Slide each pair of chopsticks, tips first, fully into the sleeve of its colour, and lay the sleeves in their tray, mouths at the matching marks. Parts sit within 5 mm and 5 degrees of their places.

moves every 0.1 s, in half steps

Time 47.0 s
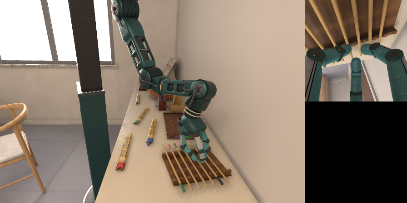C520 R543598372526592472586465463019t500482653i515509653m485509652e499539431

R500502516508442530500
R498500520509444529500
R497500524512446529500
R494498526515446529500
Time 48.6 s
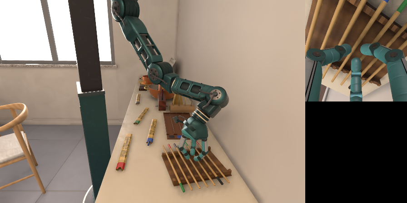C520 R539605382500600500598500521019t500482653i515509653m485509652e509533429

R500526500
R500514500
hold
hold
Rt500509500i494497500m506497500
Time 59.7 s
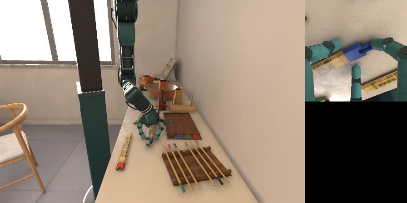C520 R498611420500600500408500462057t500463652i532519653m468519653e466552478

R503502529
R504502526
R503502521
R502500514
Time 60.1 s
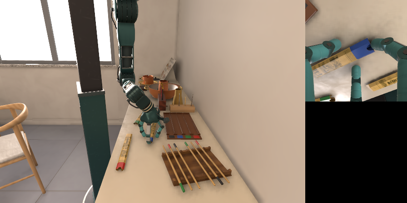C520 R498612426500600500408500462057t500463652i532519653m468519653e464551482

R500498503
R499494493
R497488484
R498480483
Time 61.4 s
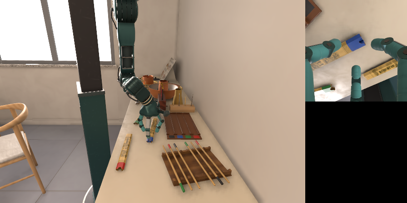C520 R498602423500600500408500462057t500463652i532519653m468519653e465551480

R500480500
hold
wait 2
Rt500497501i502501500m498501500
Rt500486504i512507503m488507503
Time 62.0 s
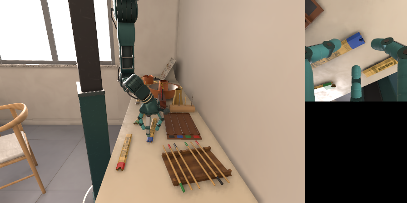C520 R498600423500600500408500462058t500462653i533519653m468519653e465552479

Rt500470504i526515503m474515503
Rt500465500i532518500m466520500
Rt500470496i528516496m472516496
Rt500482496i517510496m484510496
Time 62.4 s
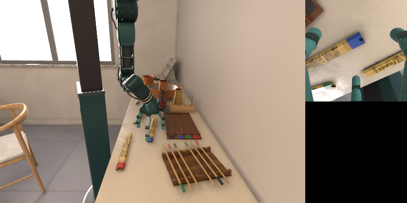C520 R498600423500600500408500462134t500424655i565537655m434538655e465552479

Rt500491498
hold
hold
hold
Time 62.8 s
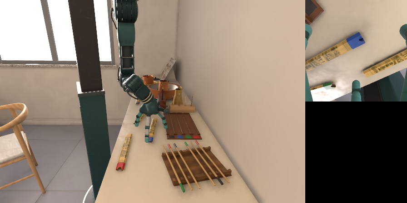C520 R498600423500600500408500462148t500415653i573542652m427542652e465552479

B500500497
B500500486
B500500471
B500500456
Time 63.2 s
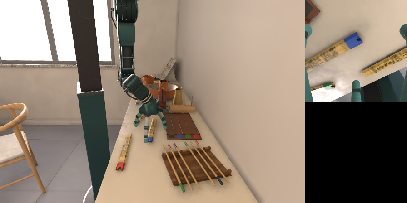C520 R497600421500600500406500465148t500415653i573542652m427542652e466552479

B500500444
R500500497 B500500434
B500500427
B500500424
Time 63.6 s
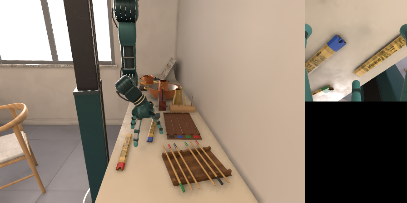C520 R489600413500600500401500483148t500415653i573542652m427542652e470552475

B500500424
B500500428
B499500434
B499500444
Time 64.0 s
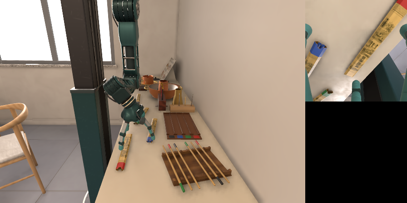C520 R479600406500600500400500504148t500415653i573542652m427542652e473552471

B500500457
B500500471
R501500502 B500500487
B496500502
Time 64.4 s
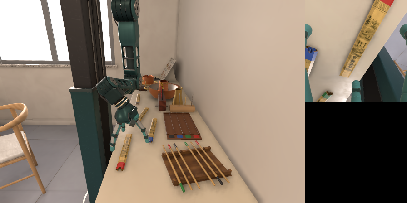C520 R474600404500600500401500513148t500415653i573542652m427542652e474552469

B490500518
B481499532
R496498501500498500500 B473499544
R496498501 B466498553
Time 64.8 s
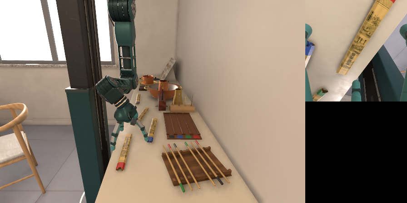C520 R472600407500600500400500504148t500415653i573542652m427542652e466552471

B461498562
R500500500 B457497571
B454497575
B453497577
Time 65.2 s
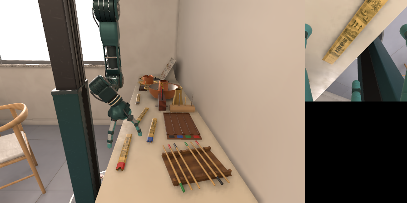C520 R464600412500600500401500484148t500415653i573542652m427542652e445552474

B454497575
B457497572
B461497566
B466498556
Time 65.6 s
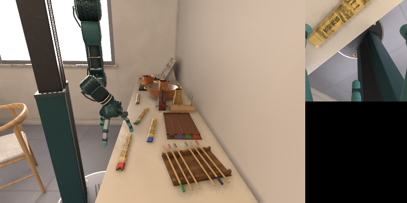C520 R455600415500600500407500463148t500415653i573542652m427542652e424552472

B473498544
B481499531
B489499518
R503502500
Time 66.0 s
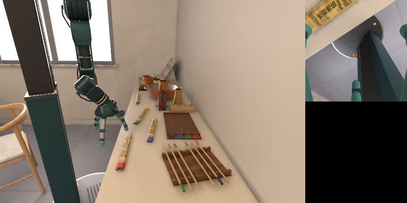C520 R450600416500600500411500455148t500415653i573542652m427542652e414552470

hold
hold
R500498500
hold
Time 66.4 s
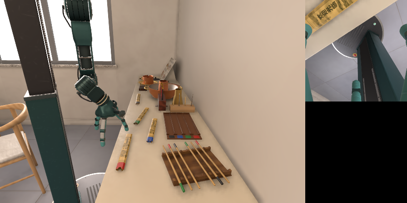C520 R451600416500600500411500454148t500415653i573542652m427542652e414552469

hold
hold
hold
R507500505500486500500t500503500i498499500m502499500 B500500500
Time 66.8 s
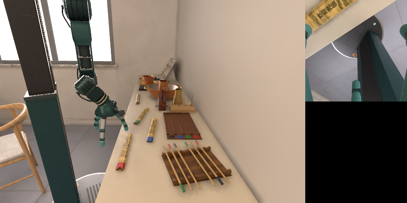C520 R450600416500600500411500454148t500415653i573542652m427542652e414552469

R515498505499470498500t500508500i493496500m507496500
R540496492489456493500t500512500i490494500m511494500
R566496478482446489500t500510500i490494500m510494500
R581496475477442485500t500508500i490494500m510494500
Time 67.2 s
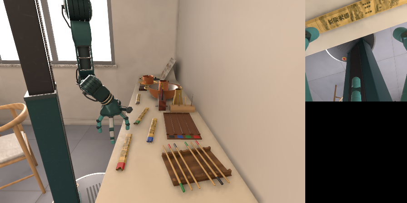C520 R458599414504600494428499431127t500427653i562536653m438536653e414552464

R585496480474440485500t500505500i490494500m510494500
R585496488474440485500t500505500i490494500m510494500
R581496496477440488500t500506500i490494500m510494500
R578496502475440490500t500508500i490494500m510494500
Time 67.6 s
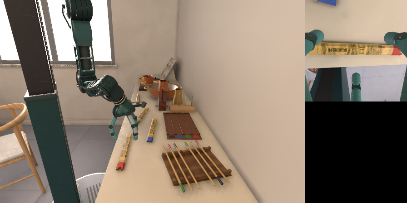C520 R476598411519596481463489408103t500435653i550529653m450529653e418553456

R575496504474440491500t500508500i490494500m510494500
R570496508474440494500t500509499i490494497m510494496
R564496511472440495500t500509500i490494493m510494492
R560498512470440496500t500509500i490494488
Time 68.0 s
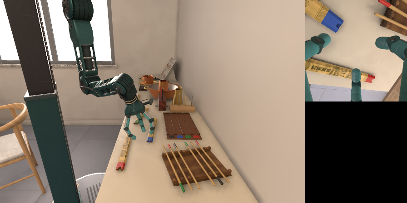C520 R492598412534590474505471405075t500446652i537521649m464521649e423552452

R556498513472440498500t500510499i495497493m505497493
R549496514470440499500t500512493i497498494m504498494
R544496515472440501500t500512488
R540498516471442503500t500509494i497498499m502499499
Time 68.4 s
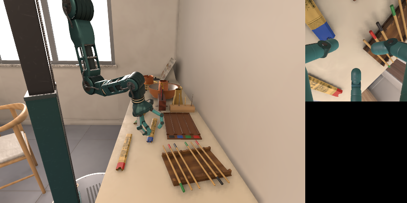C520 R503597415546584473543452424055t500461646i530517640m470517640e428552450

R536498514471442503500t500508500i490494495m510494495
R530498516471440506500t500499500i500500499m500500499
R526500518471440509500t500501496i501501500m499500500
R521500519472442511500t500498496i505503502m495503502
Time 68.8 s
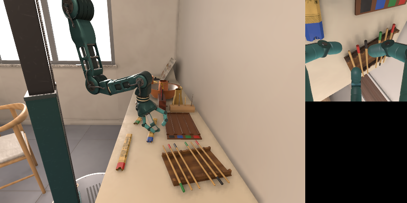C520 R510597418553582477571442460048t500466643i527516638m473516639e432551450

R518502518474442512500t500500497
R513502521473440515500m498501500
R510502523475440516500
R507504526476442518500
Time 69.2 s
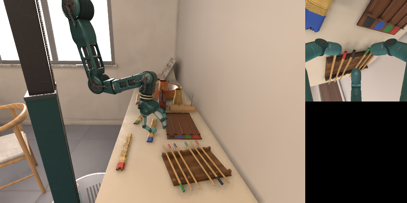C520 R513597422553583484585447505051t500466640i529517639m470517639e435551451

R505504527477442520500
R501504528479442521500
R495504531478440524500
R490506535481442527500
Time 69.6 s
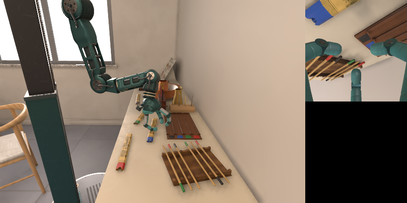C520 R513598429545589491580465548052t500466640i529517639m470517639e437551453

R487504534484442527500
R483504536485442529500
R477506538488442529500
R473506539489442530500
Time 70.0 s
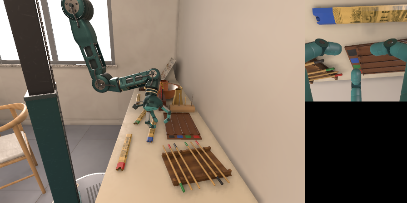C520 R509599436528596497557486581052t500466640i529517639m470517639e437550456

R469506540491442529500
R467506539493440529500
R470506536497440527500
R482506531498438523500
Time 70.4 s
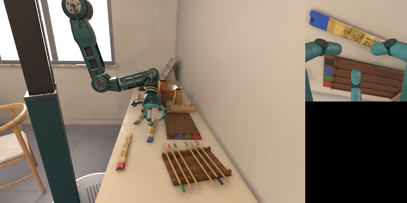C520 R502601444508600499519499598052t500466640i529517639m470517639e435551458

R495508525499436517500
R507508520499436508500
R514508517500440503500
R513514512500454500500
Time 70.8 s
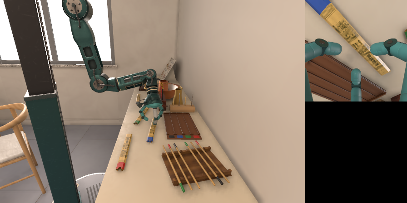C520 R502602449500600500474500597052t500466640i529517639m470517639e433551458

R509522508500470500500
R504518505500486500500
hold
hold
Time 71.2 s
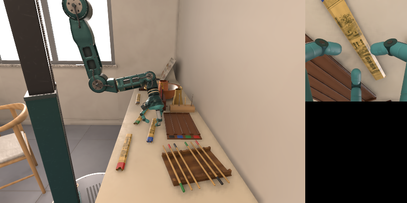C520 R504605450500600500461500592052t500466640i529517639m470517639e432552458

hold
R502518499502500499500
R500536497
R499540498
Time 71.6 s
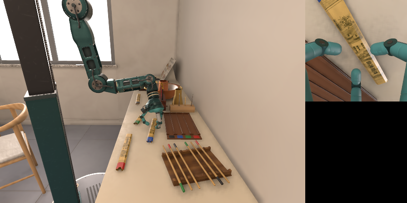C520 R504610450500600500461500592052t500466640i529517639m470517639e431552458

R500530500500502500500
R500524500
R500520500
R500514500
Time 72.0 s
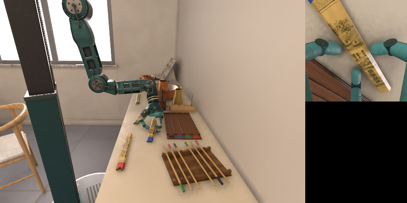C520 R503615450500600500462500592052t500466640i529517639m470517639e431552458

hold
hold
R500504500t500502497i498499497m503499497
R500508500t500509497i493496497m507496497
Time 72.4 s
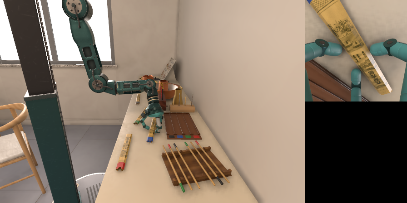C520 R504616450500600500462500592048t500468638i528516638m472516638e432552458

Rt500501500i499500500m501499500
Rt500501500i497498498m503498498
Rt500501498i497498497m503498497
Ri496498497m504498497
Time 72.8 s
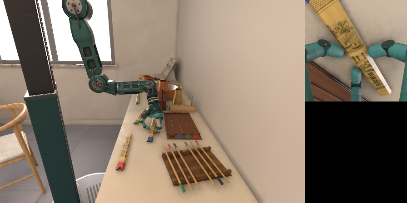C520 R504616450500600500462500592041t500471636i525515636m475514635e432552458

Rt500505498i495497498m505497498
hold
R500496500
R503478503
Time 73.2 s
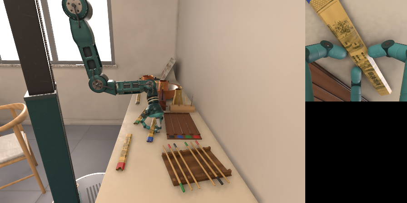C520 R504616450500600500462500592037t500474635i525515636m478513635e432552458

R515458508500498500500
R546450523500494500500
R578456539500492500500i495497498
R598470547500490500500
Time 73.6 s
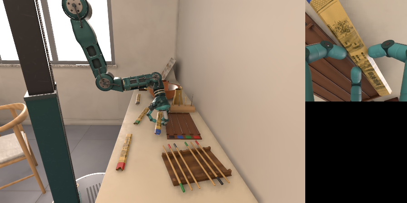C520 R515606455500600500458500591037t500474635i525515636m478513635e440550460

R604484551500488500500
R604492551500488500500
R593494547502490499500
R566502533502492499500
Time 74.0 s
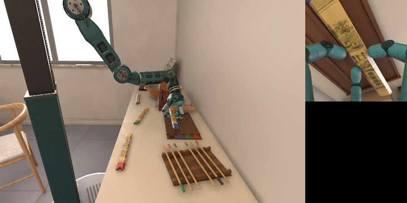C520 R535605465500600500451500587037t500474635i525515636m478513635e461541466

R536514517
R514514507
hold
hold
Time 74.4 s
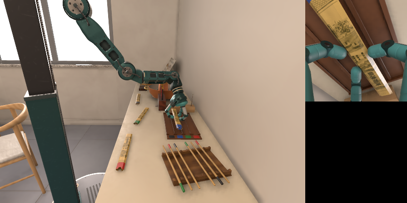C520 R538607467500600501450500587037t500474635i525515636m478513635e466537467

hold
R499512498
R499524498497500500500
R500526500
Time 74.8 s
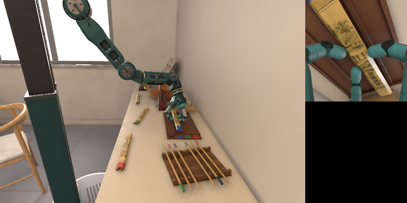C520 R538610466500600499450501587037t500474635i525515636m478513635e467537468

R501520502497500500500
R500518500
R497516500
hold
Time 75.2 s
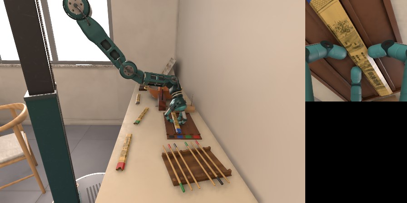C520 R538614467500600499450501587037t500474635i525515636m478513635e468536468

R500502500
hold
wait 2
Rt500499500i496498499m501500500
Rt500497501i499500500m498501501
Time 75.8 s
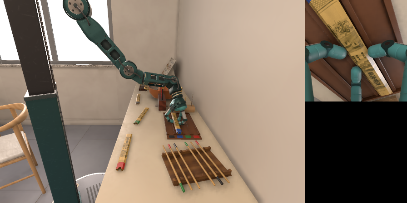C520 R538614467500600499450501587037t500474635i525515636m478513635e468535468

Rt500495501i501501500m496502501
Rm496503501
Rm496502501
Rm498501500
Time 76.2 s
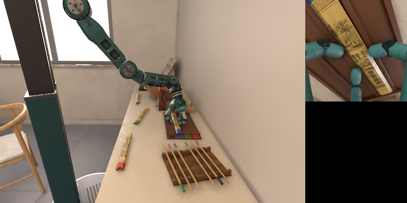C520 R538614467500600499450501587044t500469636i526515636m473515636e468535468

R500498500
hold
R500494500
R500492500
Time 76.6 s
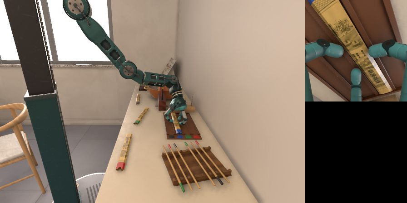C520 R538613467500600499450501587045t500469636i526515636m473516636e468536468

R500484500
R500478500
R500472500
R500474500
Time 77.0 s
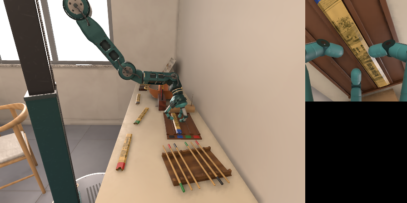C520 R538608466500600499450501587045t500469636i526515636m473516636e467537468

R500480500
R500486500
hold
hold
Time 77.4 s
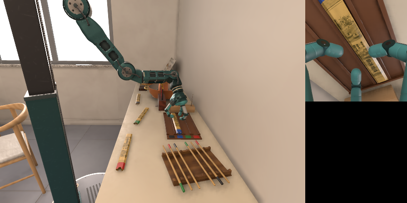C520 R538606466500600499450501587045t500469636i526515636m473516636e466537468

hold
R492488494t500497503i504502503m497502504
R480476480
R456472458
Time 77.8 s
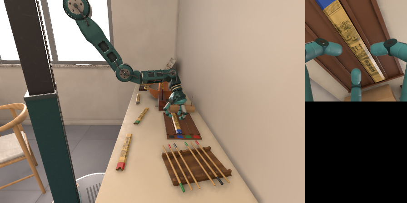C520 R536603464500600499450501587051t500466639i529517639m470517640e463539467

R438476440
R422480425
R417480418t500499500
R413484417501502502500
